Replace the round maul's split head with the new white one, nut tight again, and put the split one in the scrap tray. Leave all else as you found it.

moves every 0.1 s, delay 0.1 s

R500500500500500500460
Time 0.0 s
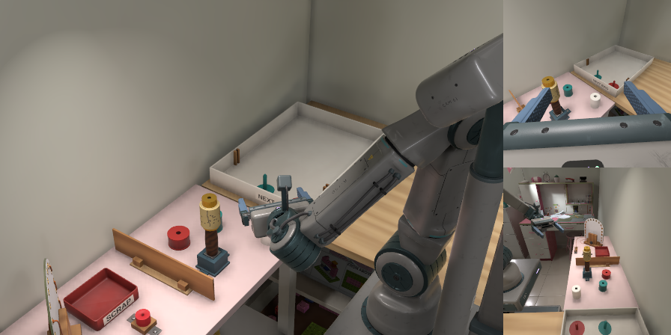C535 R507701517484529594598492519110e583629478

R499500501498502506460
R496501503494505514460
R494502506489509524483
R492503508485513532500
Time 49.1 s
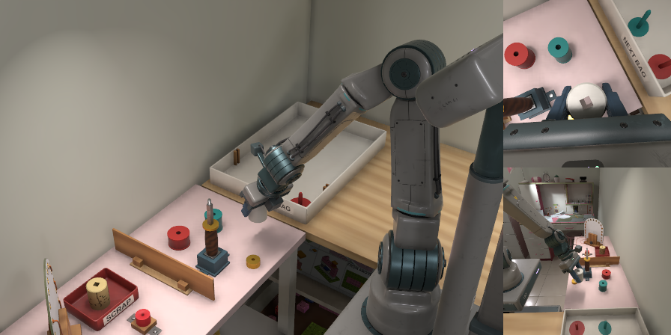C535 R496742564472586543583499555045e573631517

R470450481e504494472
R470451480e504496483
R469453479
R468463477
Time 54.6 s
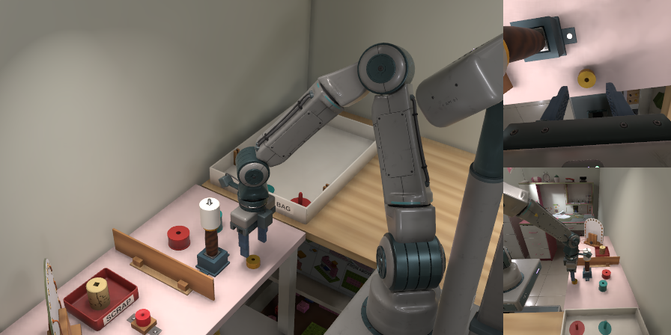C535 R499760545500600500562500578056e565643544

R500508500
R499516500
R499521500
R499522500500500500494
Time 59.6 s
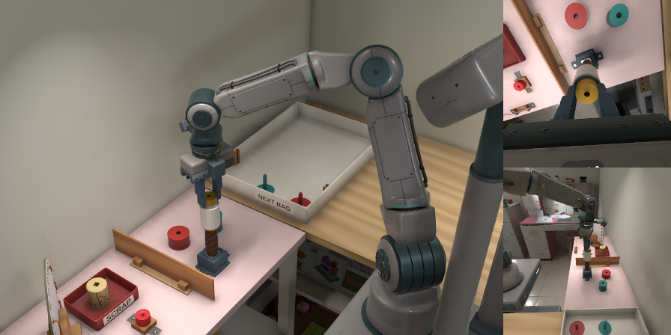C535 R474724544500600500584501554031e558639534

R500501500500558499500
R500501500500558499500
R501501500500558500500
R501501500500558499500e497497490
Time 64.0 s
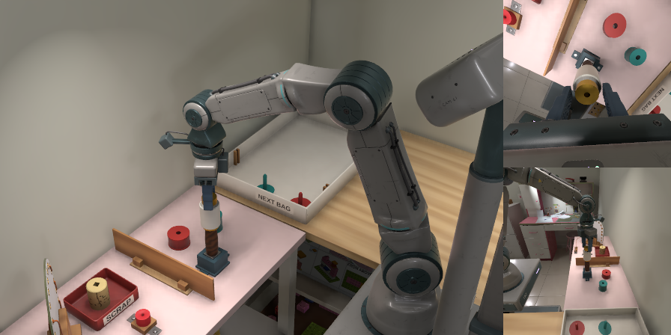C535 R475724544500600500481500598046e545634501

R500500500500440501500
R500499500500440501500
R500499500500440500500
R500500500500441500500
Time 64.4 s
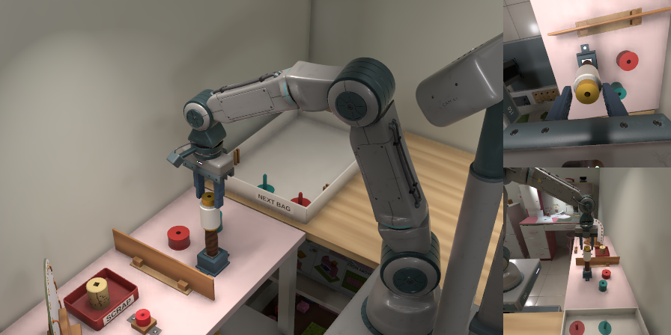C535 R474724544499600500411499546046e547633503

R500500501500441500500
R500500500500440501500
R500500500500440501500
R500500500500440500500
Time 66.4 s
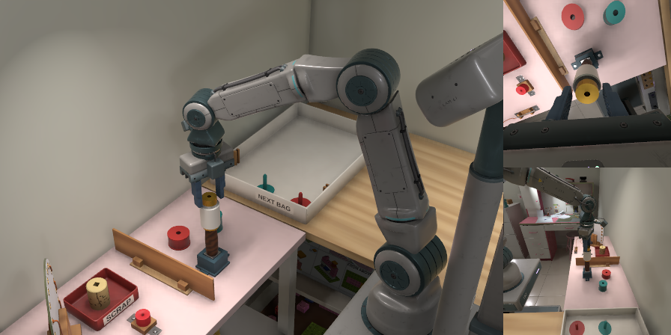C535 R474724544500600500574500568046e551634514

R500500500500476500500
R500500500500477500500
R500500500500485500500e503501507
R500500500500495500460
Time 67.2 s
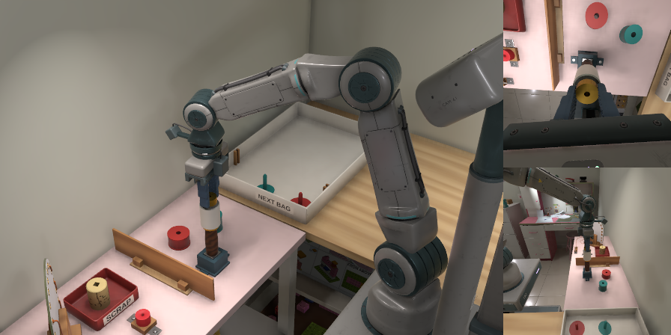C535 R474724544500600500544500590031e552634516

R500500500500523500500
R500500500500546500500
R500500500500557500500
R500500500500559500500
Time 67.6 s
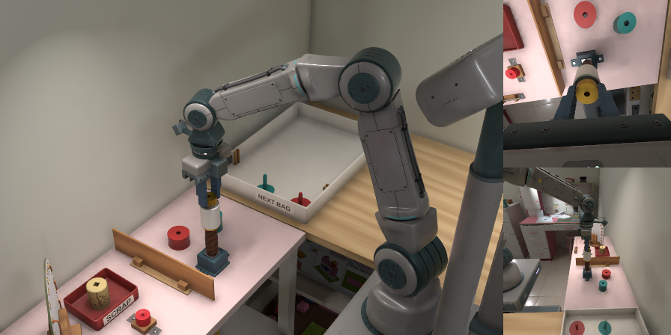C535 R474724544500600500579500561031e552634514

R500500500500560499500
R500500500500560499500
R500500500500560500500
R501500500500560500500
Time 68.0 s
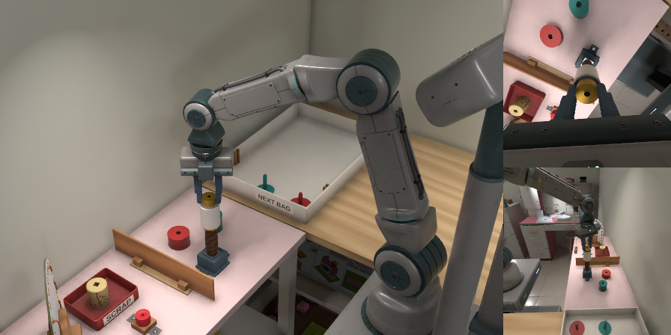C535 R474724544499600500597500476031e551633512

R501500500500560499500
R500500500499559499500
R500500500499559499500
R500500500499560499500
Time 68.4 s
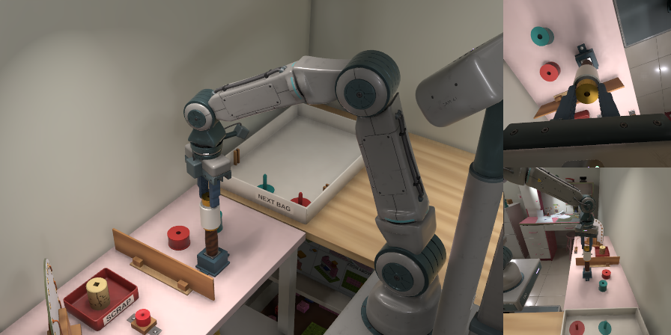C535 R474724544499600500543500410031e550633510

R501500499499560499500
R501500499499560499500
R501500499499560499500
R500500500499560499500
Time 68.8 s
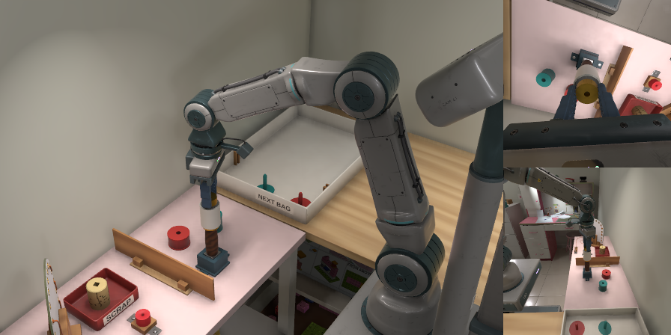C535 R474724544499600501456500410031e549633508

R500500500499560500500
R500500499499560500500
R500500499499560500500
R500500499499560500500
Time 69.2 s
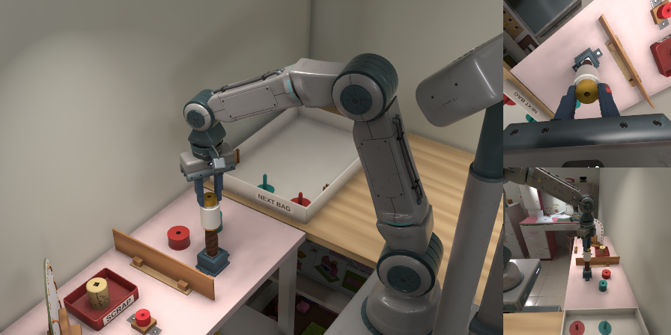C535 R474724544499600501402500479031e548633506

R500500500499560500500
R500500500499560500500
R500500500499559500500
R500500499499559500500
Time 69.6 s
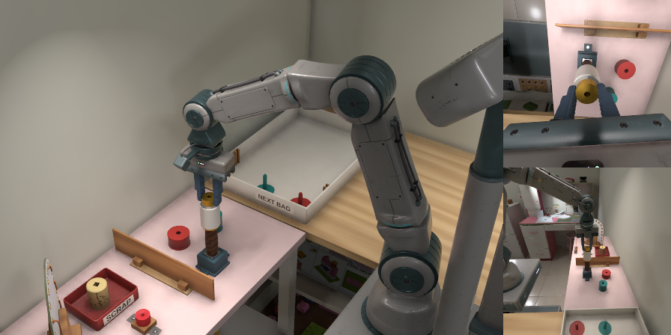C535 R474724544500600501423500563031e547634504

R500500499500560500500
R500500499500559500500
R500500500499547500500
R500500500499533500500
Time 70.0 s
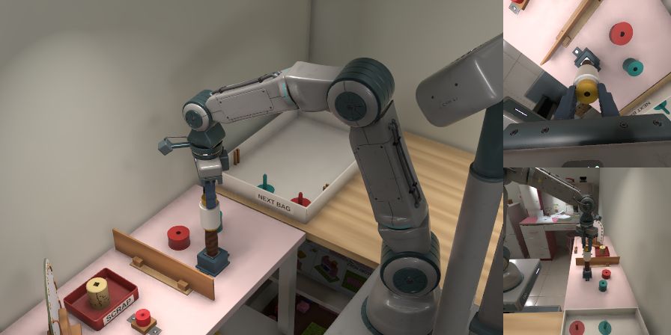C535 R474724544500600501498499600031e546634502

R500500500500527500500
R500500500500526500500
R500500500499522500500e495501491
R500500500500512500500
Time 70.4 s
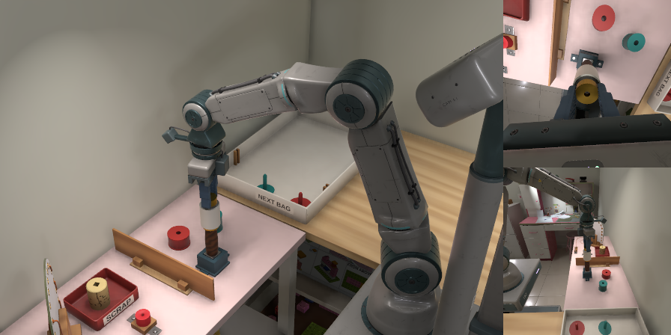C535 R474724544500600500538500592031e544634500

R500500499500504500500
hold
hold
R500500500500499500515
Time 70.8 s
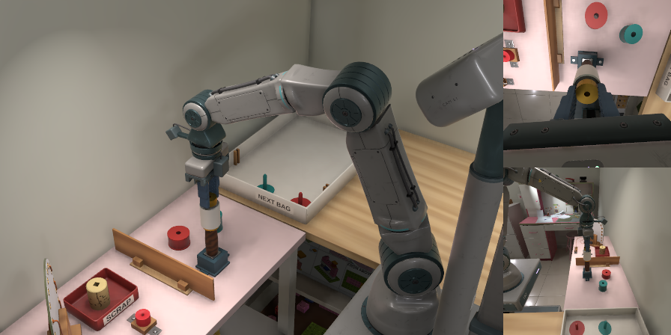C535 R474724544500600500545500589031e544634499

hold
hold
hold
R500500500500498500500
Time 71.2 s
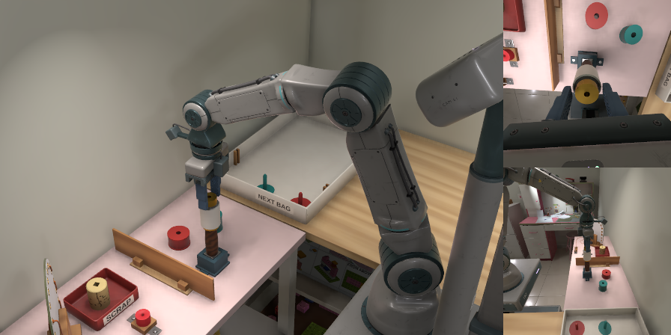C535 R474724544500600500544500590046e544634499

R500500500500478500500
R500499500500454500500
R500499500500443501500
R500500500499441501500
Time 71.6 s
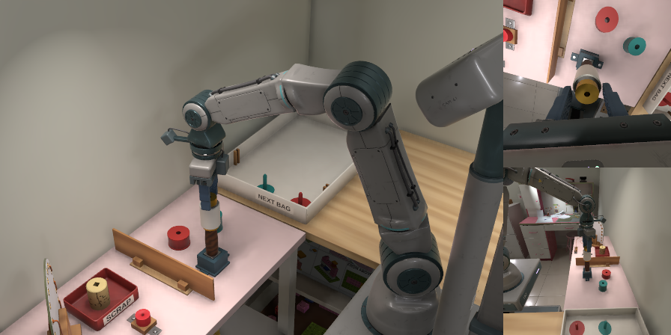C535 R474724544500600501501499600046e545634501

R501500500500440500500
R500500501500440500500
R500500500500440500500
R500500500500440500500
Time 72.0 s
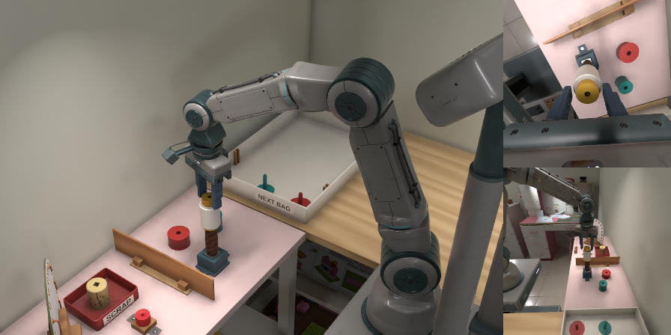C535 R474724544500600500422500563046e546634503

R500499500500440501500
R500499500500441501500
R500500500500441500500
R500500500500440500500
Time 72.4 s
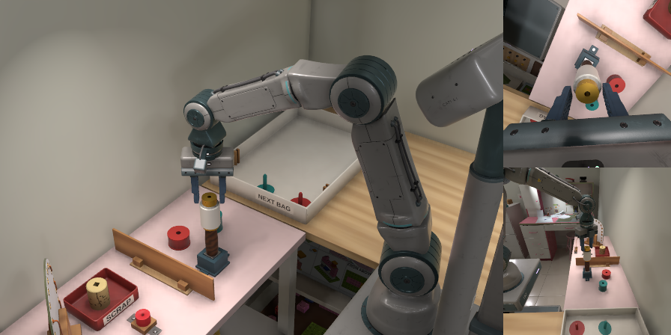C535 R474724544499600500402499479046e548633505

R500500500500440500500
R500500500500440500500
R500500500500440500500
R500500500500441500500
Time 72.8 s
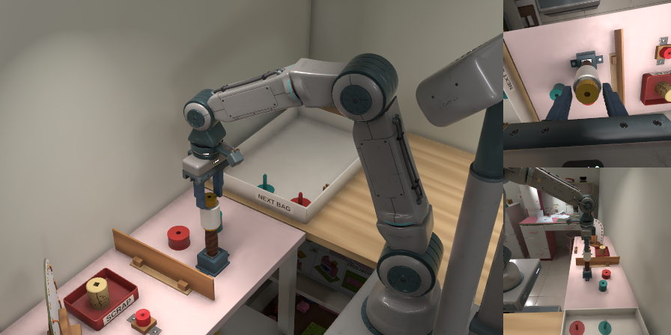C535 R474724544499600500456500410046e548633507

R500499500500441500500
R500500499500440500500
R500500500500440501500
R500500500500440501500
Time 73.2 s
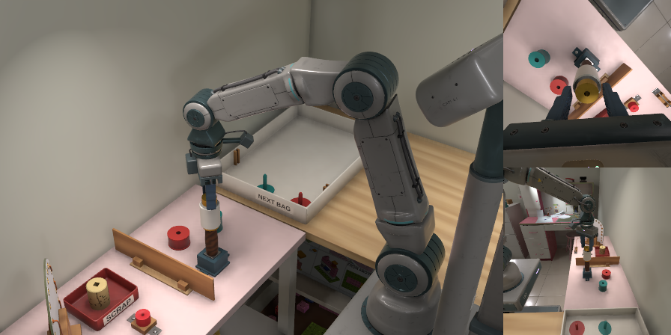C535 R474724543500600500543500410046e549633509

R500500500500440500500
R500500500500440500500
R500500500500440500500
R501499500500441500500
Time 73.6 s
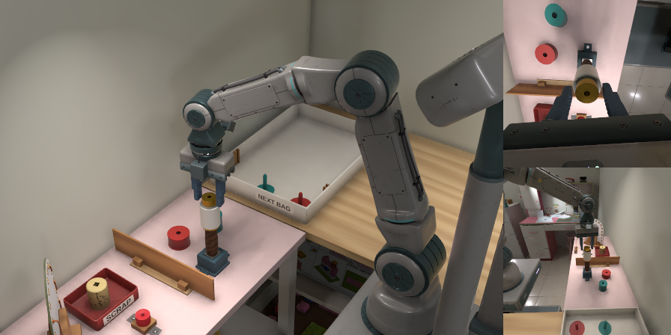C535 R474724544500600500597500477046e550634511

R500500500500441500500
R500500500500442501500
R500500500500453501500
R500499500500466500500
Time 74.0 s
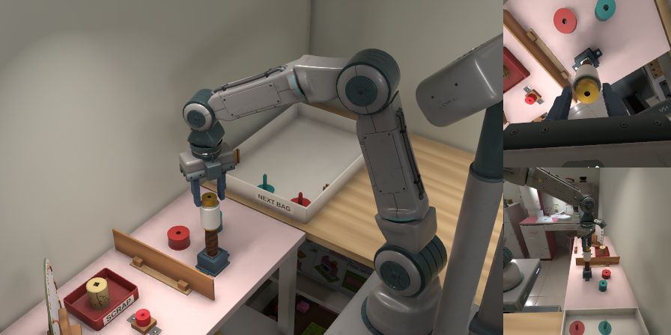C535 R474724544500600500586500552046e551634513

R500500500500473500500
R500500500500475500500
R501500500500478500500
R500500500500488500500e502501506
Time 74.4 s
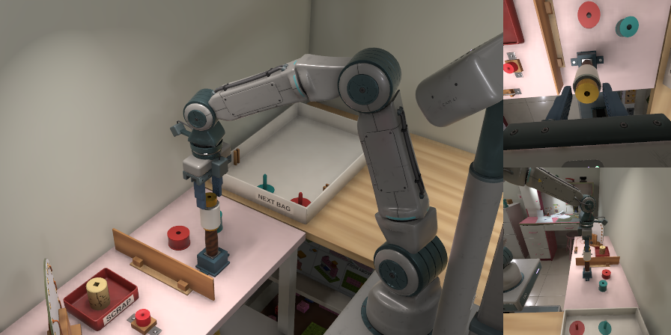C535 R474724544500600500550500586046e552634514

R500500500500496500460
R500500501500500500460
R500500500500501500460
R500500500500500500490
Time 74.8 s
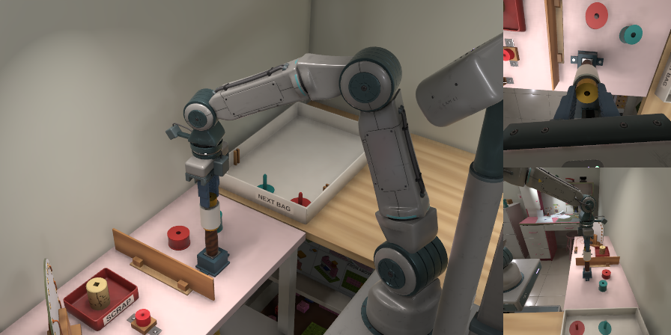C535 R474724544500600500544500590031e552634516

R500500500500507500490
R500500500500530500490
R500500500500551500500
R500500500500559500500
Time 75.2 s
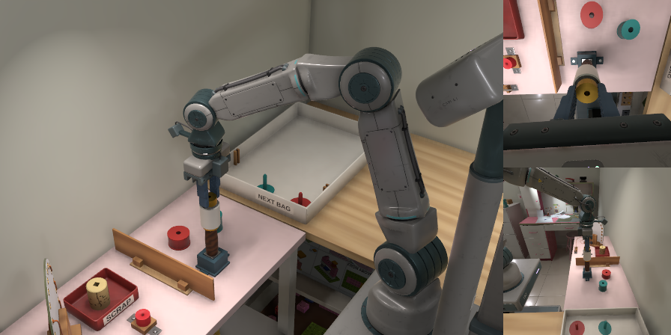C535 R474724544500600500569500573031e552634514

R500500500500559500500
R500500500500559500500
R500500500500560500500
R500500500500560500500
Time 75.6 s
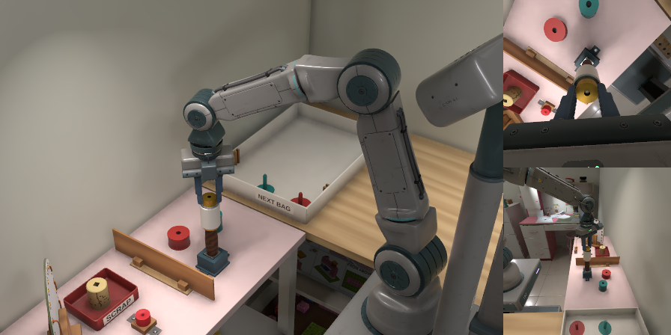C535 R474724544500600500600500492031e551634512

R500500500500560500500
R500500500500560500500
R501500500499560499500
R501500500499560499500
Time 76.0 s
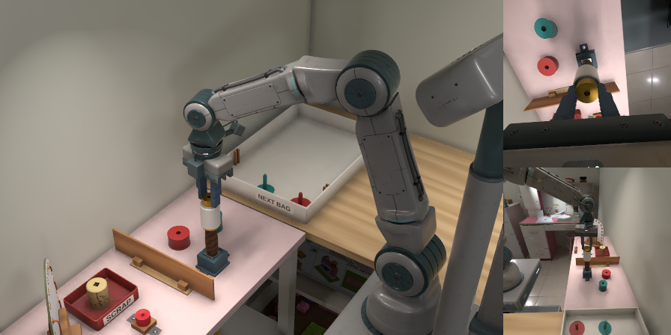C535 R474724544499600500556500417031e550633510

R501500500500560499500
R500500499500560499500
R500500500499560499500
R501500500499559500500
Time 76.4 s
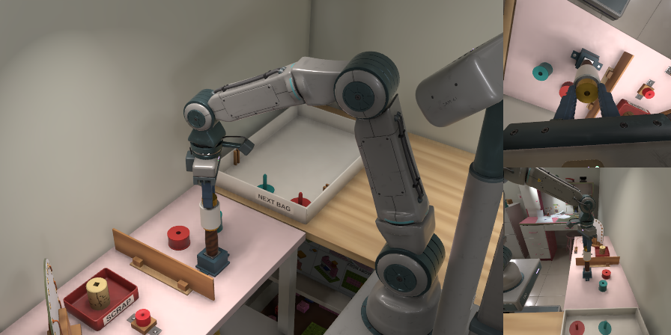C535 R474724544499600501470500405031e549633508

R501500500499559500500
R500500499499560499500
R500500499499560499500
R500500499499560500500
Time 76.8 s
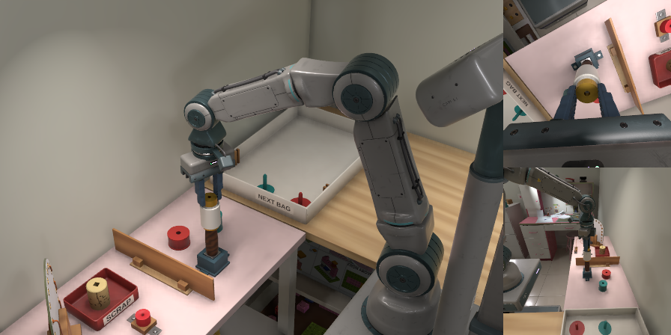C535 R474724544499600501407500464031e548633506

R501500500499560500500
R500500500499560500500
R500500499499560500500
R500500499499560500500
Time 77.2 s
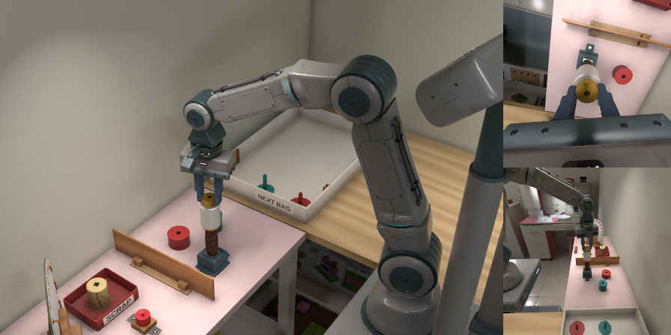C535 R474724544500600501414499551031e547633504

R500500500499560500500
R500500500499560500500
R500500499499555500500
R500500499500542500500
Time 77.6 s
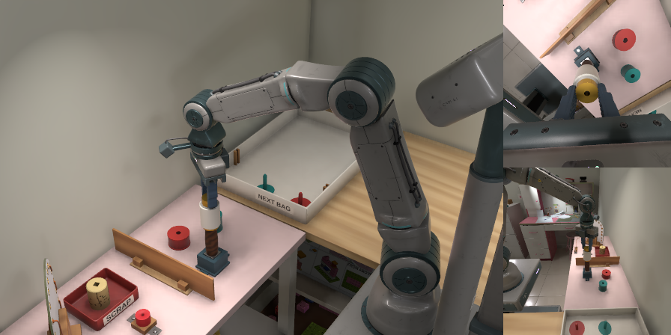C535 R474724544500600500485499599031e546634502

R500500500499531500500
R500500500499527500500
R500500500499525500500e496501494
R500500500499519500500
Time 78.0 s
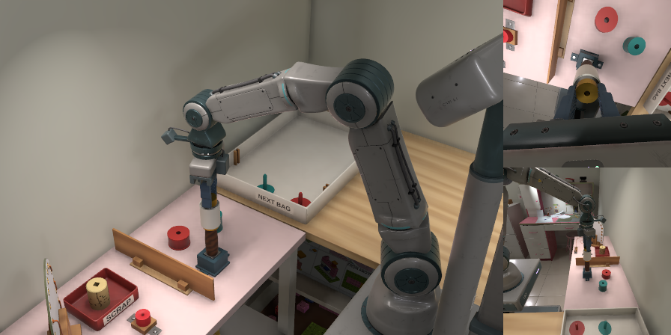C535 R474724544500600500533500595031e545634501

R500500499500509500500e496501494
hold
hold
R500500500499500500500
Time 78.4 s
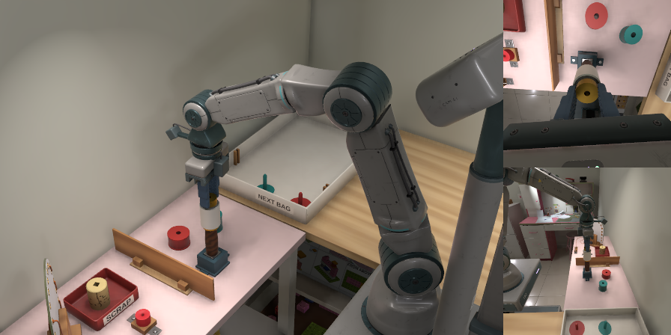C535 R474724544500600501544499590031e544634499

R500500500499500500515
hold
hold
hold
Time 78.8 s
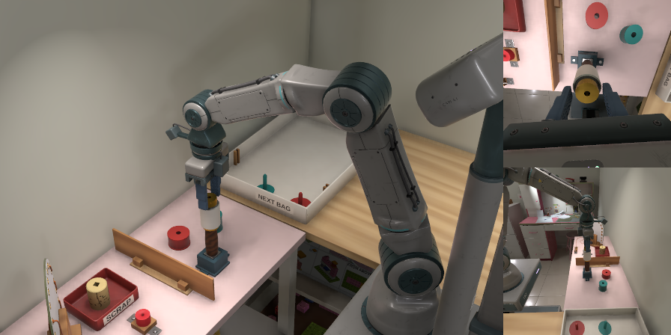C535 R474724544500600500544500590046e544634499

R500500500500487500500
R500500500500463500500
R500500501500446501500
R500500501500441501500
